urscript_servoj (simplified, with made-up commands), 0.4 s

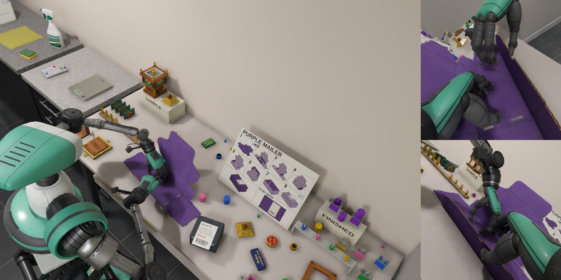R joints 39 45 -66 131 5 -55 53, 418 8 914, 33 22 -92, 77 49 40, 42, tips 17 20 124, 21 74 124, 4 79 124, -12 80 122, -28 81 109. L joints 76 43 -88 86 111 -55 -48, 484 85 868, -13 -4 -99, -16 99 -2, 50, tips 15 -14 124, 21 -80 125, 4 -78 125, -12 -81 121, -28 -83 109. Torso joints 280. Base. Camera -49 -924 2267, 47 53 -71, 79 -62 5
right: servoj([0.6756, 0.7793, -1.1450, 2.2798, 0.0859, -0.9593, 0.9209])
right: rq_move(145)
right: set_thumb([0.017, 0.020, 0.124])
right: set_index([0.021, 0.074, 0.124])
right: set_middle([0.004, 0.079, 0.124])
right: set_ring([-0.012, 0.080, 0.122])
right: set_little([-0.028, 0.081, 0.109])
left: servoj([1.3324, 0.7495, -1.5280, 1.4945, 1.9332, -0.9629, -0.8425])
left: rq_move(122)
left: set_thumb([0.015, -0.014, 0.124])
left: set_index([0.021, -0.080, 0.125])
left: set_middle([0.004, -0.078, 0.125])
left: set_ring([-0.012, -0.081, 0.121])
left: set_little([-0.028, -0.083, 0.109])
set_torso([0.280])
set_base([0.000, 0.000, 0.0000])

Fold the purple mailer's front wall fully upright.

right: servoj([0.7563, 0.6022, -1.0959, 2.1423, 0.1813, -1.2541, 0.9403])
right: rq_move(176)
right: set_thumb([0.015, 0.019, 0.125])
right: set_index([0.021, 0.074, 0.126])
right: set_middle([0.004, 0.073, 0.125])
right: set_ring([-0.012, 0.074, 0.122])
right: set_little([-0.028, 0.076, 0.109])
left: servoj([1.3242, 0.7241, -1.5460, 1.4572, 1.9250, -0.9777, -0.8426])
left: rq_move(106)
left: set_thumb([0.014, -0.014, 0.124])
left: set_middle([0.003, -0.090, 0.129])
left: set_ring([-0.012, -0.080, 0.121])
set_base([0.000, 0.000, -0.0001])
